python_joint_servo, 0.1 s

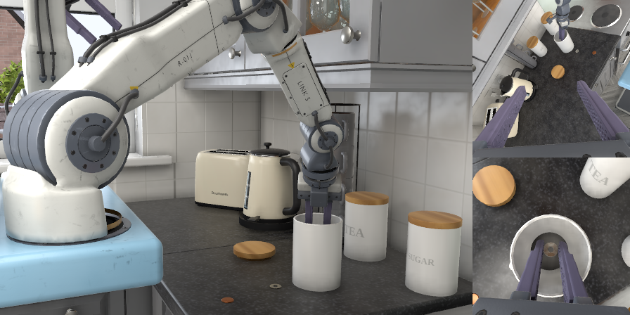R joints -23 51 89 41 23 110, 789 100 1018, 24 38 -89, 84 -54 -1, 22. L joints 95 -6 100 42 109 30, 413 397 1433, 66 -32 -68, -71 -57 -41, 80. Torso joints 854. Camera 232 -764 1310, 39 91 -14, 92 -40 1
right.servo_j([-0.402, 0.881, 1.560, 0.722, 0.403, 1.914])
right.gripper.move(0.022)
left.servo_j([1.662, -0.111, 1.753, 0.725, 1.911, 0.531])
left.gripper.move(0.080)
torso.move(0.854)

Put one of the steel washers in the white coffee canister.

right.servo_j([-0.447, 1.011, 1.359, 0.314, 0.533, 2.345])
right.gripper.move(0.020)
